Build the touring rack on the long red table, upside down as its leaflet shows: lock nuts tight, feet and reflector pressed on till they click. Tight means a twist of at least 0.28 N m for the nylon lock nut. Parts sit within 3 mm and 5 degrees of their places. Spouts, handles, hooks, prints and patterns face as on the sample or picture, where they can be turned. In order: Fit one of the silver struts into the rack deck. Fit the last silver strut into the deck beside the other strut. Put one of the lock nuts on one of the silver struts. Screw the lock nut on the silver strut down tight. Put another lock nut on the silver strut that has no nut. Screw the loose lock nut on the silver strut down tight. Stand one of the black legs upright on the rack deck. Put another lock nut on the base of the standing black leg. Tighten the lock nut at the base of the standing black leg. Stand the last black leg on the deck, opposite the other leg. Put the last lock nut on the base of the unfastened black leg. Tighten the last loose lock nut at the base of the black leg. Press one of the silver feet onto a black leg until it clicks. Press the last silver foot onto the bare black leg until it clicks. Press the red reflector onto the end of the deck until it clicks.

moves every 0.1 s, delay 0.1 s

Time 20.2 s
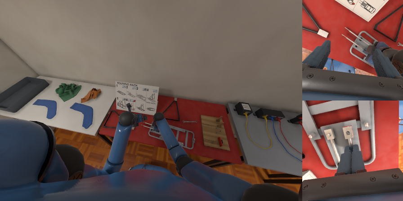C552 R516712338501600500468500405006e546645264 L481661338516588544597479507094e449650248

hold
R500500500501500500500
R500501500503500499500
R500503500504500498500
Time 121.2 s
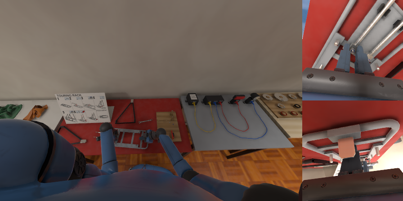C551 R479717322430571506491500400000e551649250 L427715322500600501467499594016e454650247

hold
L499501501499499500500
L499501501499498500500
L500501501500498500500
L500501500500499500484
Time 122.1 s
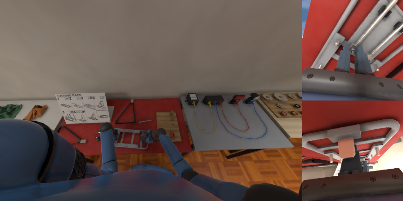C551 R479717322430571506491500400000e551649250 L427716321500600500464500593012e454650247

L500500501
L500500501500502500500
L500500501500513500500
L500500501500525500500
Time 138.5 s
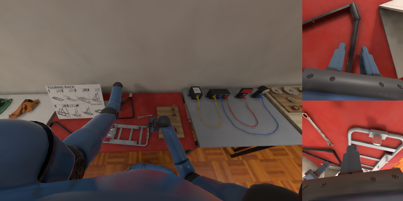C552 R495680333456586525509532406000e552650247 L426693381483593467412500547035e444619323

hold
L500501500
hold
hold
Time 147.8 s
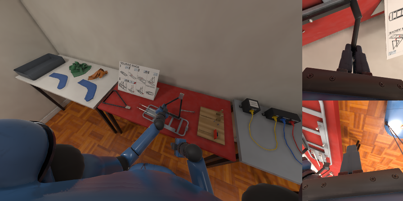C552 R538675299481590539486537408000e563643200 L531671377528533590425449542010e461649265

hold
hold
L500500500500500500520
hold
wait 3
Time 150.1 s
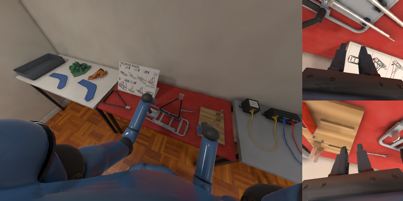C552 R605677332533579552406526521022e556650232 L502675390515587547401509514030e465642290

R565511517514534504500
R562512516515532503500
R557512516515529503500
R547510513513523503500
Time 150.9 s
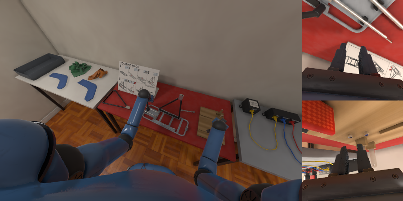C552 R645685343560567543442500581022e566649250 L500675391516588544402512512030e464641292

R499500500
hold
hold
hold
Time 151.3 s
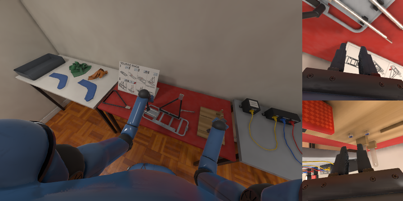C552 R645685343560567543442500581022e566649250 L500675391517588544402512512030e464641292

R499499501 L500500500
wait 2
L500500499
hold
R500501499
R500503499 L500500500
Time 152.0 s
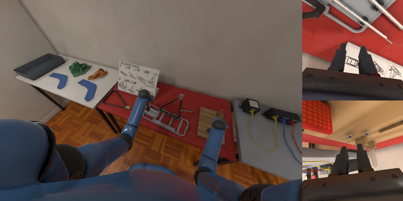C552 R645685343560567543442500581022e566649251 L500675391516588544402512512030e464641292

R500507499
R500511500
R500513500
R500510500
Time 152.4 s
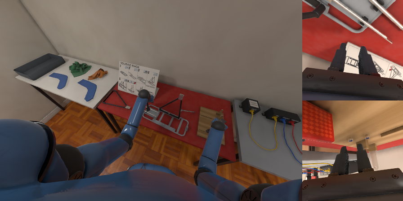C552 R645688343560567543442500581022e566649250 L500675391517588544402512512030e464641292

R500507499500500500478
hold
hold
hold
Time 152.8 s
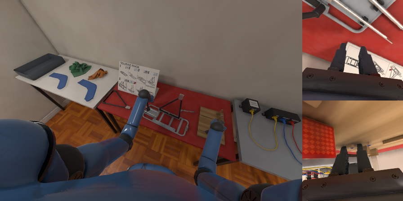C552 R645691343560567543442500581022e566649250 L500675391517588544402512512030e464641292

hold
hold
hold
hold
R500493500 L502503500499504501470
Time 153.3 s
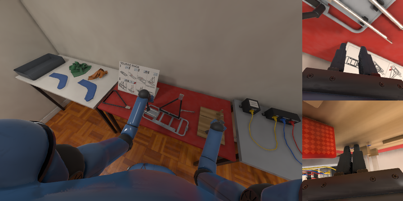C552 R645691343560567543442500581009e566649250 L500675391517588544402512512030e464641292

R498485499 L504507501498510501500
R490478494500499500500 L506511502497519502500
R479473487500498500500 L508515503497528502500
R468470479500497500500 L509517502497534500500
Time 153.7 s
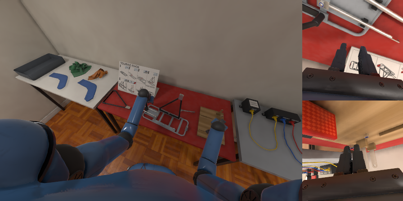C552 R642684341560567544441500581009e565649249 L503679391523590536406511533022e464640294

R460470473500496500500 L509515501499536498500
R455470471500494500500 L509512501502537495500
R452471475500492500500 L508509501504537493500
R446476485499487501500 L507505502507536491500
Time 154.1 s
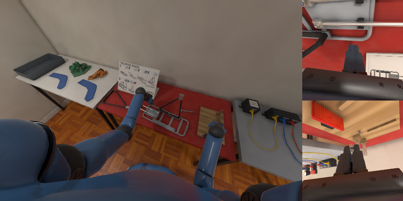C552 R624671330556567548435500576009e556651235 L507685392542589518437514577000e463636302

R441481496499481501500 L507501502509534489500
R438487506499477501500 L505498503511530487500
R436493512499475501500 L503495504512526487500
R434498517500474500500 L501495503511519490500
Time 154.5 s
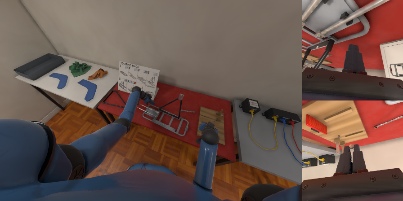C552 R598663329540568561416501555009e552649222 L509686393563578504483508598000e461630311

R435502519501473500500 L501496502507511494500
R437508523501474501500 L501498500503505497500
R441514527500476501500
R447519533500479501500
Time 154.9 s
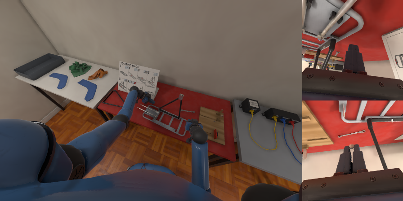C552 R568666340512568572401501516009e556649221 L510684394570572501498500600000e459627315

R452523538501482501500
R459527542501486500500
R466528544501489500500
R473527543501492501500
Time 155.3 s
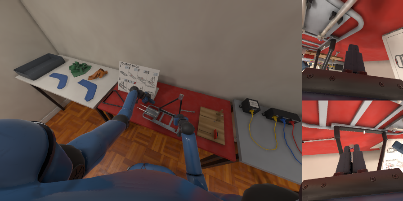C552 R552676355497568574400500496009e557650231 L510684394569572501498500600000e459627315

R478524540500494501500 L500500500
R485517530
R491510519500498500500
R496505509
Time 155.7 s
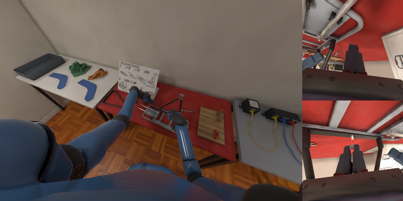C552 R543685370491567573401500488009e556650248 L510685394569572501498500600000e459627315

hold
hold
R500503500501500500500 L499504500
R499507501 L499509500
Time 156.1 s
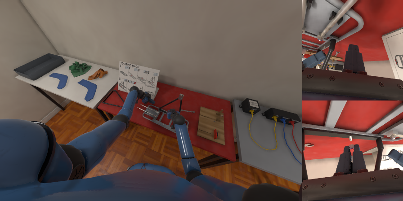C552 R543686371491567574401500488009e556650249 L510685394569572501498500600000e459627315

R499510501 L499513500501500500500
R500508500 L500514500501501500500
R500505499 L500512499
R500504500500501500500 L500509500
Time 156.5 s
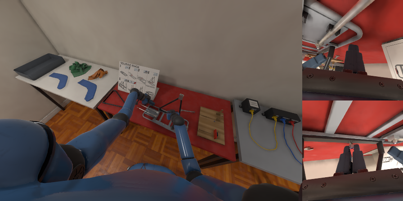C552 R543689371491567574401500488009e556650249 L510691394570572501499500600000e459625318

L500507500
L500505501
hold
hold
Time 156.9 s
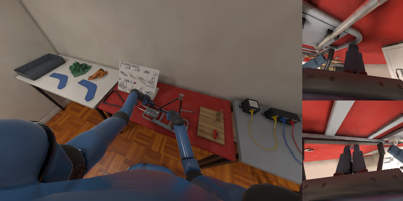C551 R543689372491566574401500489009e556650249 L510692394570572501499499600000e459624319

hold
R501501501499512500500
R502502501499525500500
R502502501500532500500 L499506500
R502502500500535500500
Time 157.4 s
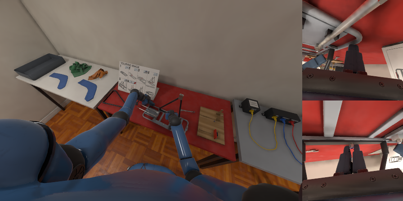C551 R543689372510567574401500513009e553649252 L510692394570571501499500600000e459623319

R502502500500538500500
R503502500500541501500
R502501499500537501500
R502501499500529500500
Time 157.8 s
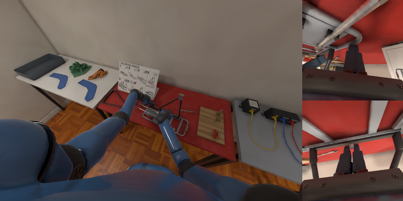C551 R544689371549566557424500565009e545645266 L510692394570571501499499600000e459624319

R501501500500518500500
hold
hold
R500501501499501501510
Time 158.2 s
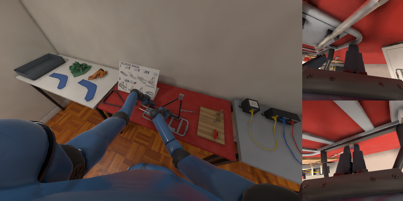C551 R545689371560566545440500580009e541642272 L510692394570571501499500600000e459624319

R500501501500501501507
R500501501500500500500
R500500501
hold
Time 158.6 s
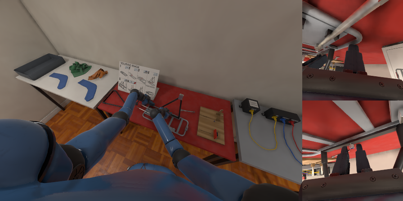C551 R545689371560566545440500580019e541642272 L510692394570571501499499600000e459624319

R500501501500492500500
R499501502500480500500
R499501502499469501500
R498501503499461501500
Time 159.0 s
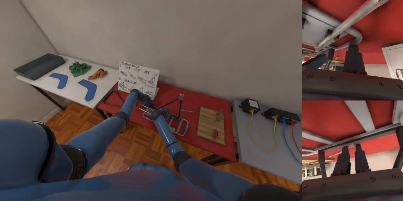C551 R544689371550567556425500566016e547646263 L510692394570571501499500600000e459624319

R497501503500460500500
R497500502501463500500
R497499502501467500500
R498500501501472500500
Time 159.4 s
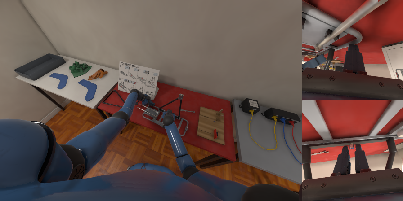C551 R543689372516567572402500522016e553649252 L509692394570571501499499600000e459624319

R498500501500477499484
R498500501500487499500
R499501501500495500500
hold
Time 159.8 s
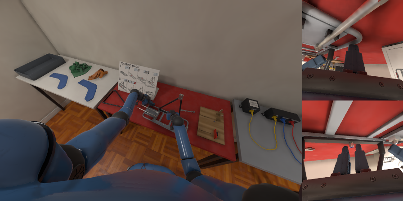C551 R543689372492566574401500489016e556650249 L509692394570571501499499600000e459624319

hold
hold
R500502501499502500500
R500502501499513500500
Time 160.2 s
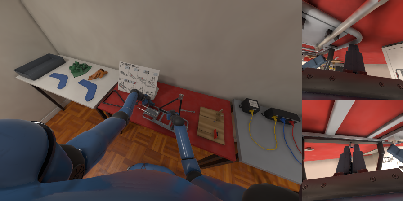C551 R543689372492566574401500489009e556650249 L509692394570571501499499600000e459624319

R501502501499525500500
R502502501499532500500
R502502501499535501500
R503502500500538501500
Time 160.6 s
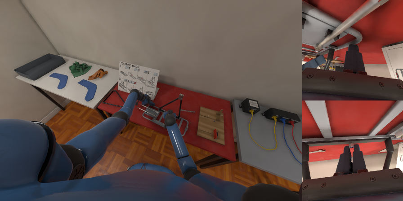C551 R544689372525567570405501533009e552649254 L510692394570571501499499600000e459624319

R503502500500541500500
R502502499500537500500
R502501499500529500500
R501501499500518501500
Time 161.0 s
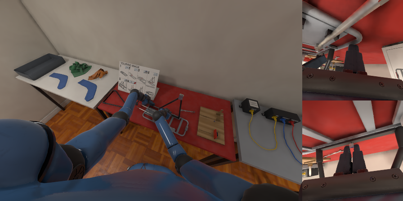C551 R545689371555566551432501573009e545644266 L510692394570571501499499600000e459624319

R501501500
R501501500500502500500
hold
R501501500500501500510
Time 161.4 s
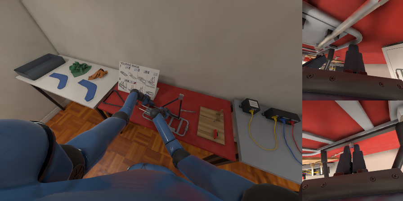C551 R545689371560566545440500580009e541642272 L510692394570571501499500600000e459624319

R501501500500500500507
hold
hold
hold
R499500502499492500500
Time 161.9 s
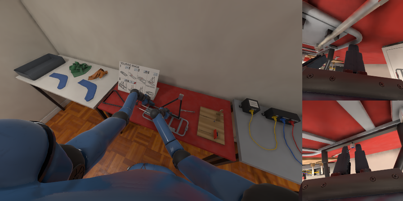C551 R545689371560566545440500580016e542642272 L509692394570571501499499600000e459624319

R498501503499480500500
R498502503500469500500
R498501503500461500500
R497500503500460500500
